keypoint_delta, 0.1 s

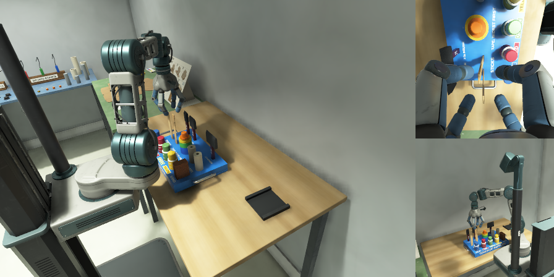R -205 451 985, -1 100 -1, -96 -1 29, 56, tips 0 -37 157, 37 0 157, 0 38 157, -37 0 157. Base. Camera 676, -4 53 85, 100 8 0

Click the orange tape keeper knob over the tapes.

R501525500494499503506500500t500502500i496500500m500496499r504500499 B500500500
